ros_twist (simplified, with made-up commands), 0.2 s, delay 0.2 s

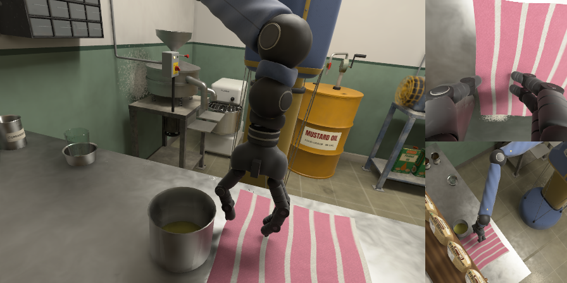R 985 -5 926, 11 3 -99, 5 100 3, 60, tips 0 -42 177, 15 40 178, -15 40 178. Camera 1388 -3 1288, -88 -22 -43, -28 96 9

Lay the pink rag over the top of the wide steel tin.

twist: {linear: {x: -0.002, y: 0.000, z: -0.043}, angular: {x: 0.00, y: 0.00, z: 0.00}}
gripper: {position: 0.047}
thumb: {thumb_x: 0.000, thumb_y: 0.021, thumb_z: 0.001}
index: {index_x: 0.000, index_y: -0.019, index_z: 0.001}
middle: {middle_x: 0.000, middle_y: -0.016, middle_z: 0.001}
